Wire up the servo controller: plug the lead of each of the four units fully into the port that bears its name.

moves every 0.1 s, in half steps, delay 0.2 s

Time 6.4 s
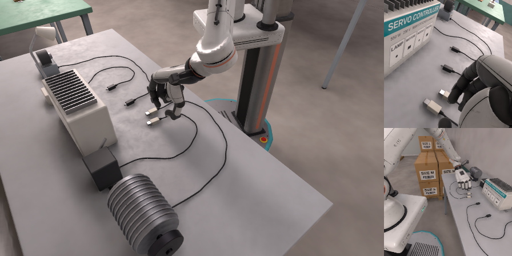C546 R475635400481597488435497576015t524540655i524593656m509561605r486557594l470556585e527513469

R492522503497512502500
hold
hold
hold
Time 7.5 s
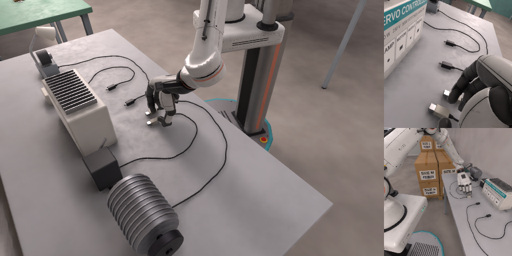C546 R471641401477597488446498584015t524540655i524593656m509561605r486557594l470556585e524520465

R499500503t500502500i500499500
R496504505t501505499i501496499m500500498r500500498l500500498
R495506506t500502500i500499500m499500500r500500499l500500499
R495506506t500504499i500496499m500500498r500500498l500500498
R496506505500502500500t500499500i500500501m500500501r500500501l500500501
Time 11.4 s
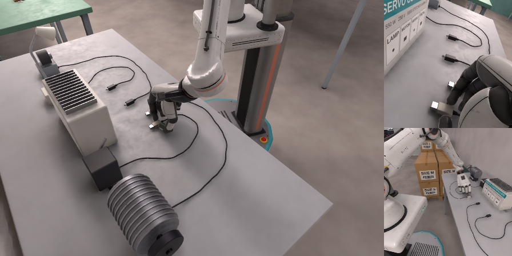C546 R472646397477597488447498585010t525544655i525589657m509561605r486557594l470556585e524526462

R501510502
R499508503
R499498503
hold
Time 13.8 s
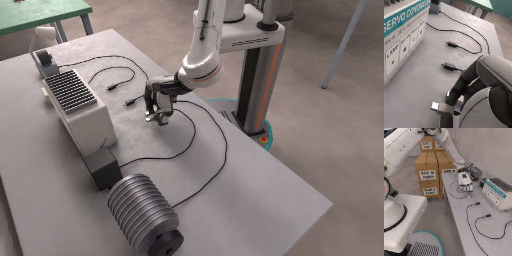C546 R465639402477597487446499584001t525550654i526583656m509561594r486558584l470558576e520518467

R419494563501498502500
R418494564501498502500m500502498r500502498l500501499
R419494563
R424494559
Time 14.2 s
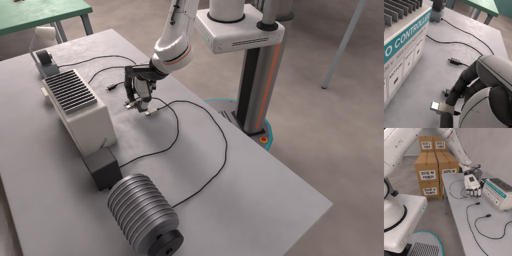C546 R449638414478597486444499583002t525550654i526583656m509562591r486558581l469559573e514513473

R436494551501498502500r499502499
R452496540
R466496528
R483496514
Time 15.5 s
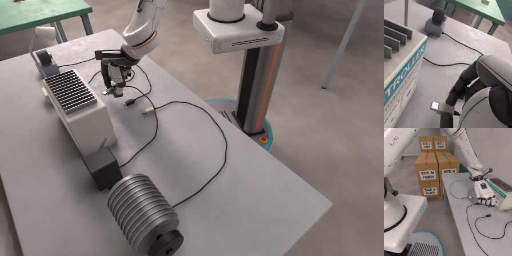C546 R427637429478597487444498583002t525550654i526583656m509564589r485561579l469560572e504510480

R468498481502506499500
R473498485500504500500
R479498488
R486498490
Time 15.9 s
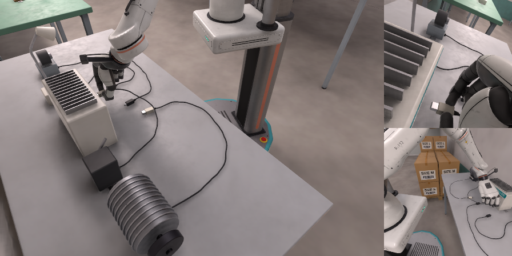C546 R420637425478597489448498585002t525550654i526583656m509564589r485561579l469560572e500516477

R490498492
R494498495
R496498498
hold
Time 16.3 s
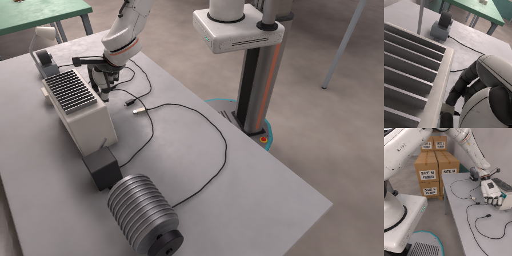C546 R418637423478597489448498585002t525550654i526583656m509564589r485561579l469560572e499518476

R497496499
hold
hold
R498498501t502511495i501488494
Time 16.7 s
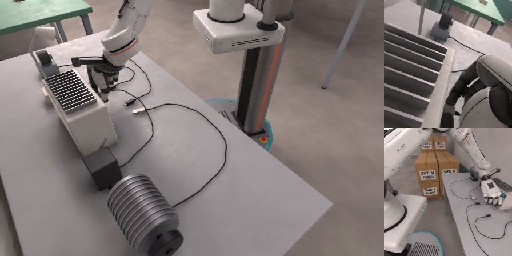C546 R417637423478597489448498585002t524550654i526583656m509564589r485561579l469560572e499519476

Rt503518492i503482491m500500501r500500501
R497498499t504519491i504481490
R495498496t504520490i504480489r500501500
R493498493m500500499r500500499
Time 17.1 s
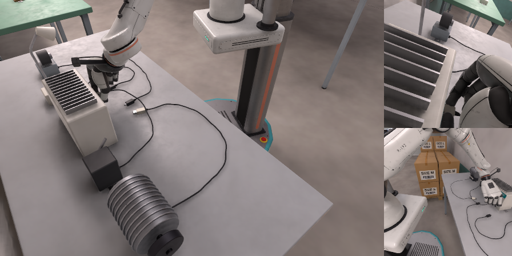C546 R417637423478597489448498585002t524550654i526583656m509564589r485561580l469560573e499519476

R493498493
R492496491r500500499
R489496491
R488498489
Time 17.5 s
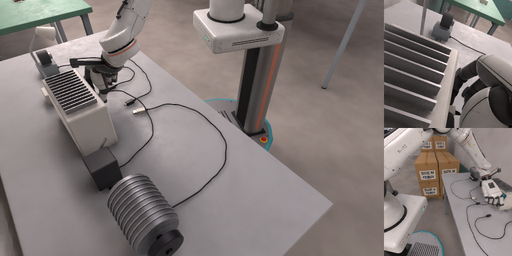C546 R417638422478597489448498585001t523551653i531582657m509564589r486561580l469559572e498520475

R487498487
Rt508519491i499480488
Rt506519491
hold
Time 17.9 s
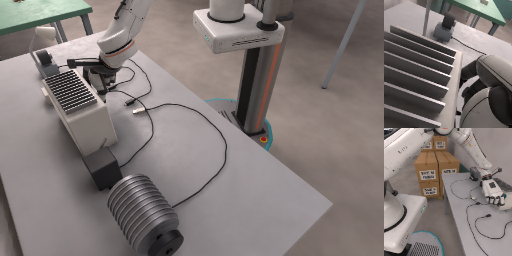C546 R415637421478597489448498586001t521551653i529583657m509564589r486561579l469559572e498521475

hold
Rt504515493i503484491
R500500500t501505498i501494497
R501500502t500499500i500501500
R502498503t500498500
R510484508t501498500i500502500
R525468512500498500500t501497500i500502500
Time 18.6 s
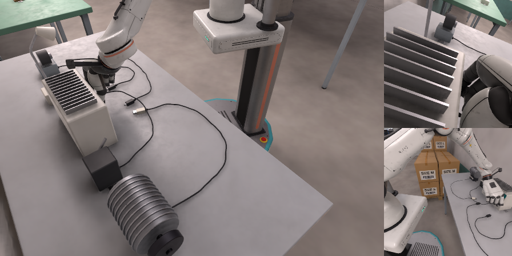C546 R415637420478597489448498585003t521550653i525584657m509564589r486561579l469559572e498521475

R555464516500492500500t500495500i499505499m500499503r500499502l500499502
R581472519500488500500t501496501m500499508l500500504
R597490518500484500500t502498501m500497511r500497508l500499505
R595508515500484500500m500498510r500498505l501497508
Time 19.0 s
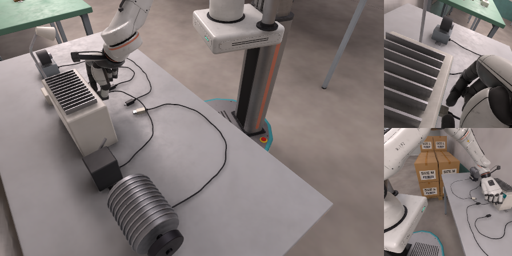C546 R423632422478597488444498583009t521545653i525588656m509563591r486560581l468559573e505511479

R581526515500486500500t502500500i500499500m500500508r500496506
R562536513499486498500t501500500m500500503r500498505l501499503
R541538511499488498500m499501503l501500502
R525530507499492498500r500500503l501500502
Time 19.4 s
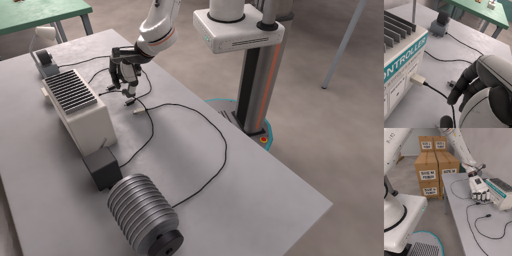C546 R440634425478596485436498577010t523544654i525590656m509561602r486557587l469556581e512505482

R508514504r500501502
R502504503r500501502l501499502
Rm500500501r500501502
hold
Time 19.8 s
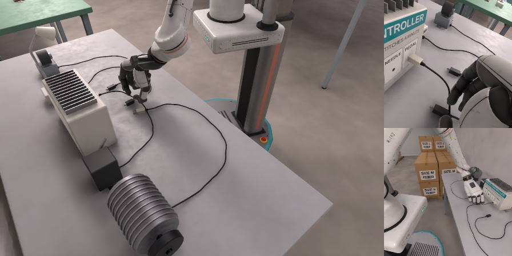C546 R446641426480596483431498573010t524544654i525589656m509562604r486556592l470556583e514505481

R498498501500498500500
R492504503500490500500
R485510503500480500500
R482514505500478500500
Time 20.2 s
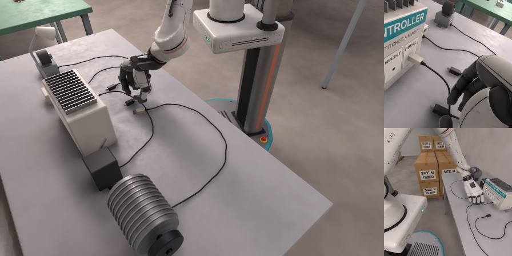C546 R446641426480596483431499572010t524544654i525589656m509561605r486557594l470555585e513506481

R486516505500480500500
R493518505
R502518506
R506516508
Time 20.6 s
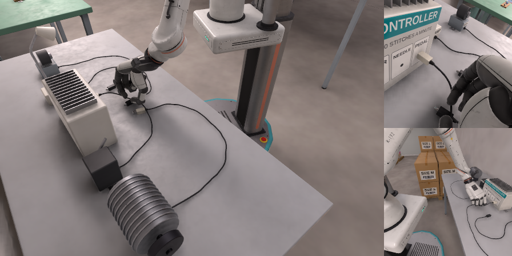C546 R443644426483597481421499561010t524544654i525589656m509561605r486557594l470555585e511505482

R508512509i500500501
hold
Rt500499501i499501502
hold
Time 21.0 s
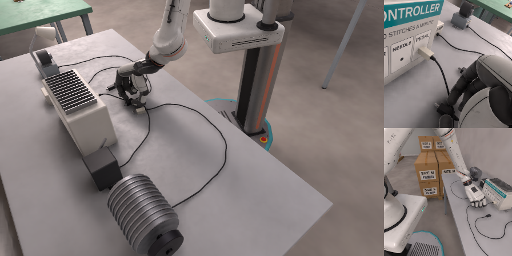C546 R443647427483597480420498560008t524545654i525588656m509561605r486557594l470555585e511506481

Rt500498501i499502501
Rt500502501i500498501
Rt500505500i500496500
hold
Rt500504499i500501500
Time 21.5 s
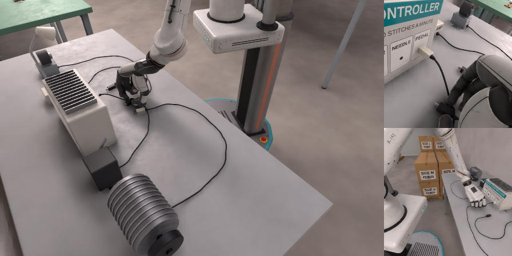C546 R443647427483597480420498560006t524547655i525587656m509561605r486557594l470555585e511506481

Rt500501499i500498499
Rt501504498i501494498m500501497r500501497l500501497
R502502503t501507496i502490496m500500495r500500496l501500496
Rt501508496i502490496r500500496l501501496
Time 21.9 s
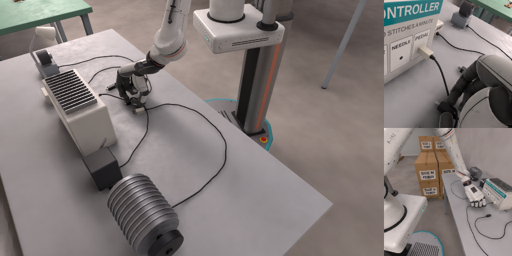C546 R443647427483597480420498560003t525550654i525586656m509562604r486557593l470555584e511506481

Rt501508497i501492497m500500495r500500496l501501496
Rm500500496r500500496l501501496
Rm500500496r500501496
Rt501508497i501492498m500500496r500501496l500501497
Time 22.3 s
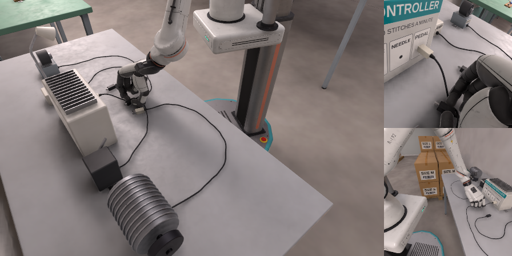C546 R444648427483597480420498560000t525551653i526582655m509562598r486557587l470557579e511506481

Ri501492497m500500496r499501496l500501497
R501498502t501509496m500500496r499501496l500501497
R501486502502504503500i501491496m500501496r499501497l500501497
R502470499506508505500
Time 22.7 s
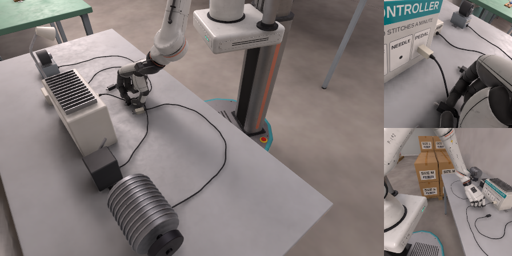C546 R444648427483597480420498560000t524552654i526582655m509562593r486558583l470558575e511506481

R495458493510512510500m500502498r500502498l500501498
R487456485513518513500
R473468475513518513500
R464480469511514512500r499502499
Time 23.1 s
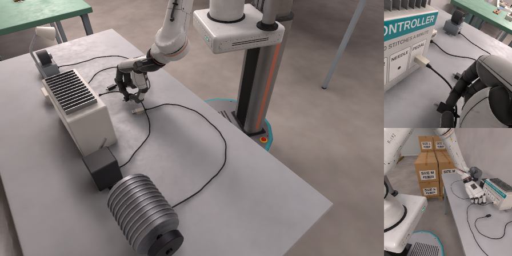C546 R442640426475596489427489567000t524552654i526582655m509564589r486560580l469559572e513508479

R466490472508512509500
R476492480505508507500
R489496491
R497498499499500503500
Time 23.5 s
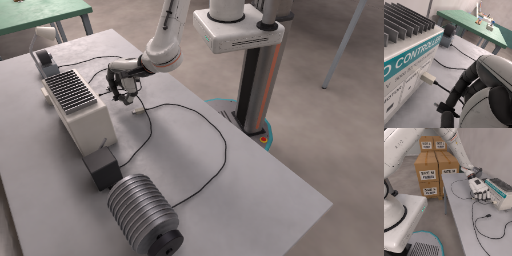C546 R435637421470595498434481572000t524552654i526582655m509564589r485561579l469559572e511514473

hold
hold
R493498493500504500500
R481498484500508500500
